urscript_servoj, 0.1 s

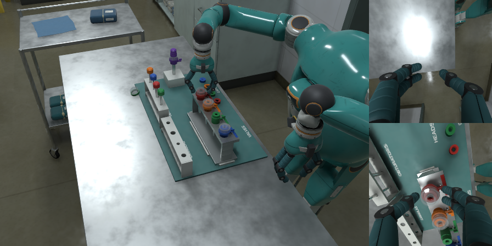R joints 85 67 -54 108 -85 100 75, 451 -217 154, 0 1 -100, -97 24 0, 44, tips 0 -31 145, 12 30 147, -12 30 146. L joints 95 92 -58 111 -70 102 -145, 400 337 251, 1 0 -100, -98 17 -1, 34, tips 0 26 145, 12 -25 147, -12 -25 146. Torso joints 464. Base. Camera 857 822 945, -23 -72 -65, -95 31 0
servoj([1.4819, 1.1709, -0.9458, 1.8926, -1.4886, 1.7378, 1.3027]) # right
rq_move(166) # right
set_thumb([0.000, -0.031, 0.145]) # right
set_index([0.012, 0.030, 0.147]) # right
set_middle([-0.012, 0.030, 0.146]) # right
servoj([1.6598, 1.6132, -1.0163, 1.9425, -1.2235, 1.7762, -2.5329]) # left
rq_move(186) # left
set_thumb([0.000, 0.026, 0.145]) # left
set_index([0.012, -0.025, 0.147]) # left
set_middle([-0.012, -0.025, 0.146]) # left
set_torso([0.464])
set_base([0.000, 0.000, 0.0000])

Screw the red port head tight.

servoj([1.4709, 1.1632, -0.9291, 1.8939, -1.4963, 1.7460, 0.8005]) # right
set_middle([-0.012, 0.031, 0.146]) # right
set_index([0.012, -0.025, 0.146]) # left
set_base([0.000, 0.000, 0.0002])
